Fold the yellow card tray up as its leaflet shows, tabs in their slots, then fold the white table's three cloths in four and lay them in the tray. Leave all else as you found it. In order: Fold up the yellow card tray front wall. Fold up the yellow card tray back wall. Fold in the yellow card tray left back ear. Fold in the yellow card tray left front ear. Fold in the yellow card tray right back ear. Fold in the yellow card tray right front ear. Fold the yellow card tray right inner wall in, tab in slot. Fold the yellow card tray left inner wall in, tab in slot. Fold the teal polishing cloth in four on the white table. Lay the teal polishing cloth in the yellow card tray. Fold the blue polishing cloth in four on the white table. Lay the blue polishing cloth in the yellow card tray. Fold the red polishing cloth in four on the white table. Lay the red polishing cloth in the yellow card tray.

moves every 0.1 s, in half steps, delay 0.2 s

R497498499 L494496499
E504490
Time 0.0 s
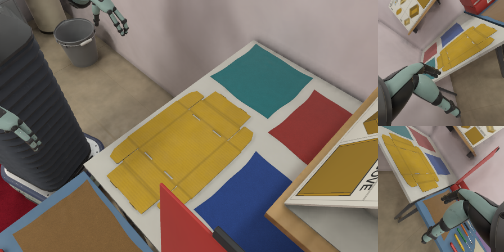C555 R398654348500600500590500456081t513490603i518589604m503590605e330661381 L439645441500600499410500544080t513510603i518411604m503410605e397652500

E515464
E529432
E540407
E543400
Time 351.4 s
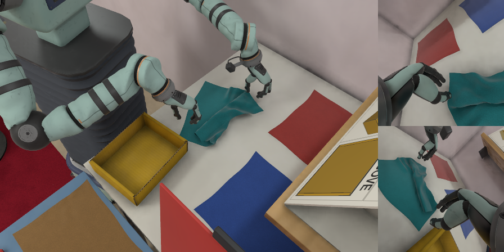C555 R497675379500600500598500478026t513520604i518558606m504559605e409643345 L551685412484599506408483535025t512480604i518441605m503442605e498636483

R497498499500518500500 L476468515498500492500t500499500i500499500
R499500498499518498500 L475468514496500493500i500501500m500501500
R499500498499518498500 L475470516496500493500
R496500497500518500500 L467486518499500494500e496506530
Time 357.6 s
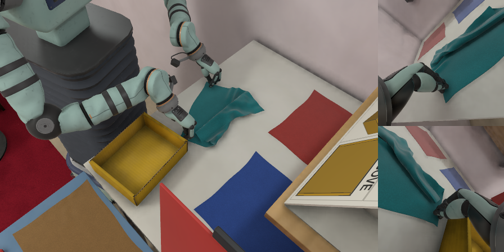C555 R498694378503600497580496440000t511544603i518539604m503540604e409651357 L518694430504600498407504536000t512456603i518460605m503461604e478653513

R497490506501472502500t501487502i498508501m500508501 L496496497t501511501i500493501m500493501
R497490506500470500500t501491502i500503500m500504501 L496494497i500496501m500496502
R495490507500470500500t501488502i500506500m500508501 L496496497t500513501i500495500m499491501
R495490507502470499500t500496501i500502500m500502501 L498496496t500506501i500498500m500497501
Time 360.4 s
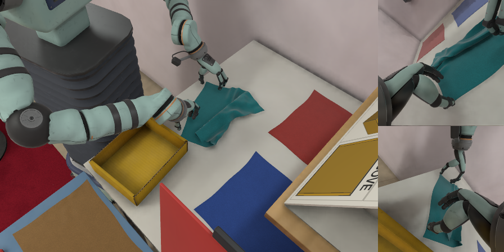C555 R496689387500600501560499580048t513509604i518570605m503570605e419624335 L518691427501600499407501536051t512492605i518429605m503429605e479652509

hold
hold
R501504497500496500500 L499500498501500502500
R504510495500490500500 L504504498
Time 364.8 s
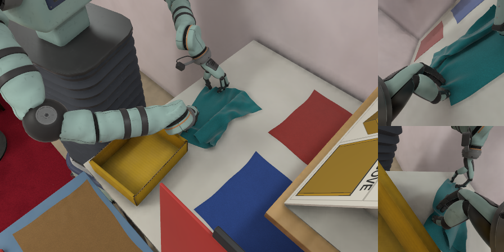C555 R499695385500600502543498590021t513525604i517558605m504559605e424628341 L520695426500600499407501536023t513477604i518442605m503441605e481652508

Lt500504500i500498500
Rt500502500i499498500m500499500 Lt500501500i500501499m500502500
Rt501513498i499492498m500496499 Lt500493499i500505499
Rt502523494i499486496m500492498 Lt501483497i500511498m500505499
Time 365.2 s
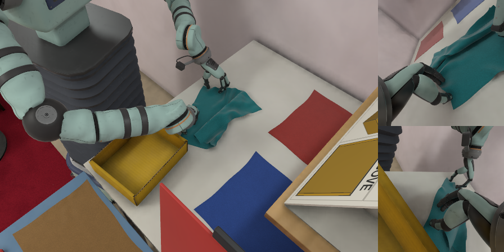C555 R499695385500600501543499590032t513517604i518563606m504561605e424628341 L520695426500600499407501536031t513483604i518439606m503438605e481652508

Rt503528490i500483495m500491497 Lt503472491i499517495m500508497
Rt502515495i500490498 Lt503475491i499516495m500508497
Rt500501500i500499500m500497500 Lt501490496i500507498m500505499
Rt499496502i500500501m500500501 Lt500499500i500502500m500501501
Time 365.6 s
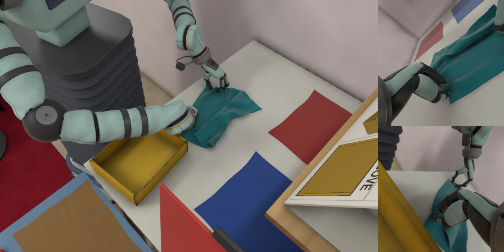C555 R499695385500600501542499591002t514537600i517550602m504554603e424628341 L520695426500600499407500536008t514468601i517450603m503443604e481652508

Rt499495503i500501501m500501502 Lt500502501i500501500
Rt499494502i500502501 Lt499504502i500500501m500499501
Rt500496502i500502501 Lt499505502
Rt500497502 Lt499505502i500499501m500499501
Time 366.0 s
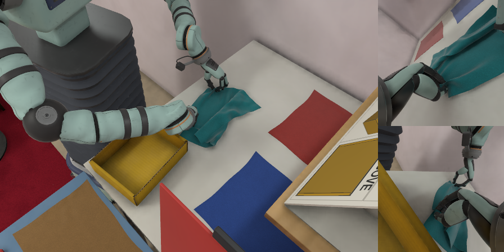C555 R499695385500600501543498591004t513534602i518550604m504552604e424628341 L520695426500600499407501536003t514465601i517451603m503447604e481652508

Rt500497502i500502501
Rt500497501 Lt500503502i500498501
hold
Lt500502501
Rm500500501 Lt500501500m500501500
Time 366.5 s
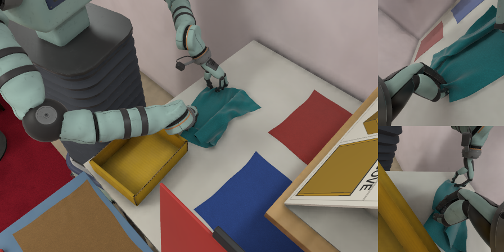C555 R499695385500600501543498591008t513531603i518552605m504552604e424628341 L520695426500600499407501536010t513470604i517450605m503446605e481652508

hold
Rt500496501i500502501 Lt500502500
Rt500495501m500502500 Lt500504500i501497500m500499500
Rt500494501i500502501m500503500 Lt500505501
Rt500494501i500503500 Lt500505501i500496501m500499501
Rt500494501 Lt500504501i500497501
Rt500501500i500498500m500497500 Lt500499500i500502500m500502500
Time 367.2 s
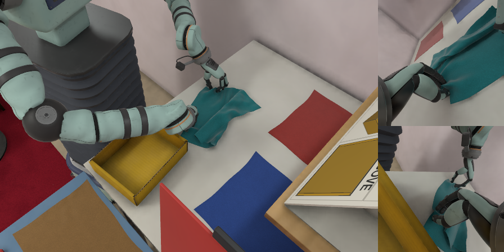C555 R499695385500600502543498591013t513527604i518553605m504554605e424628341 L520695426500600499407501536014t512473604i518447605m503446605e481652508

Rt501507498i500495499m500497499 Lt501492498i500505498
Rt502522492i499485495m500493497 Lt503477492i499515495m500507497
Rt504533482i499478490m500489495 Lt505467482i499521490m501512495
Rt504529482i499480490m500490495 Lt504470482i499520490m501511495
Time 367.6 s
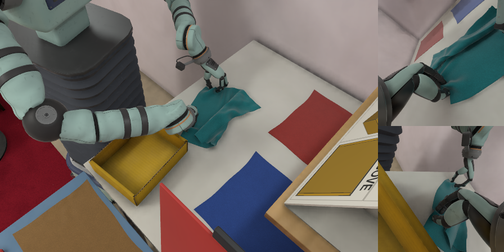C555 R498695385500600501542499591008t513530603i517550604m504552604e424628341 L520695426500600499407501536009t513470603i518450604m503447605e481652508

Rm500492497 Lm500509496
Rt504526484i499480490 Li500521489
R497496499m501494498 L497496499t504472482i499523488m500508496
R497492499t504527483i498478489m501493497 L497492499m501509496
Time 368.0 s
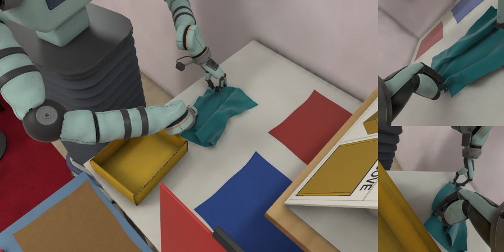C555 R499695385500600501542499591000t514538601i518547603m503545602e424628341 L520695426500600499407501536000t514463601i517452604m504453603e481652508

R496488500i499477488 L497486499t504471482
R496484500t504527482m501492497 L496484500i499524488
R497484499t504528482i498477488 L496484500t504471481m500509495
R499482498 L497482499i499525487
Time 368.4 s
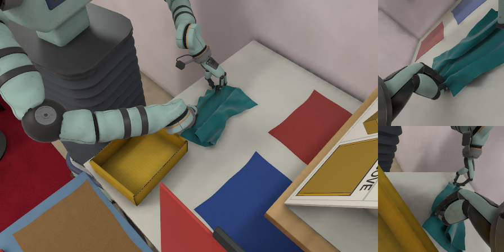C555 R498694385500600501543499590000t514539601i518547604m503544602e424627340 L520693426500600499407501536000t514463602i518451604m504454603e481652508

R504478498i498476487m500492496 L500478500t504470481m500510496
R505476497t505529480i498475486m500491495 L501478497
R503476496t505529481 L501478497m500510495
R503476496 L499476498t504470480i499526486
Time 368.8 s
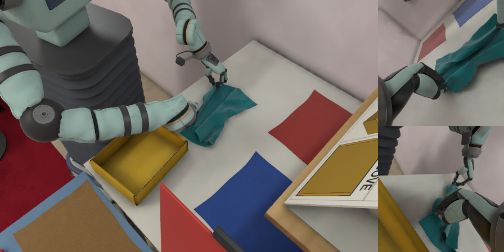C555 R500690385500600501542499591000t514540601i519547605m504545603e424626339 L521690426500600499407501536000t514463602i517451605m504455603e481652508

R503478496 L499478498e517488498
Rm499490495 L499486498t504469480e515490498
R498494501
Lm502509495
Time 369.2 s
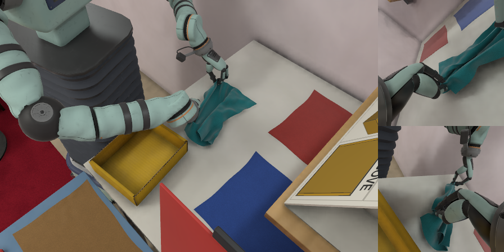C555 R501685384500600501542499591000t514540601i518547605m505545603e425623338 L521685425500600499407501536000t514462602i517451605m503455604e482651507

Ri498474486 Li498528485
Lt503471480
Rt505529480 Lm499507496
hold
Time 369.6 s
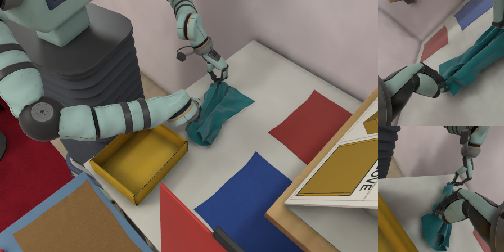C555 R501685385500600501542499591000t513540602i518547605m503544603e425623338 L521685426500600499407501536000t516460602i518450606m505458602e483651507

Rm502490495
hold
hold
Lm501505498
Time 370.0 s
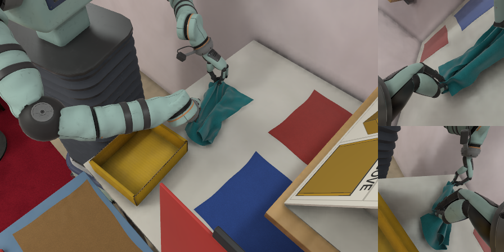C555 R501685385500600501542499591000t514540602i518547605m505544604e425623338 L521685426500600499407501536000t516460602i518450606m503460601e483651507

hold
hold
Lt502470480i498529485m500505497
hold
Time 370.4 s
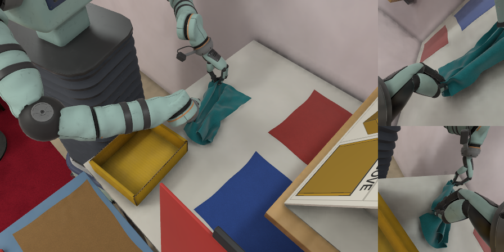C555 R501685385500600501543499590000t515540602i519547605m506544604e425623338 L521685426500600499407501536000t516460602i518450606m505461602e483651507

Li498529484
hold
hold
Li498530484
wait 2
Lt502470479
hold
R497492499 L497494499
R498476505500504500500 L499482503500502500500
R500460509500508500500 L503470505
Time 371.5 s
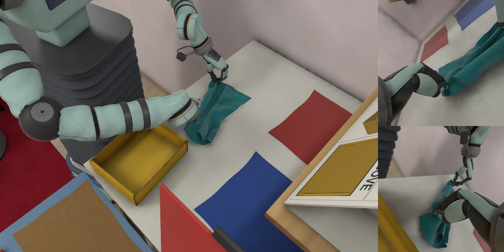C555 R501685385500600501543499590000t515540602i519547605m506544604e425623338 L521685426500600499407501536000t517460602i518450606m506461602e483651507

R501452511500510500500e519468497 L504466507
R501452511498508501500 L504466507502502499500
R501452511498508501500 L506466506
R501452511500510500500 L506466506500502500500
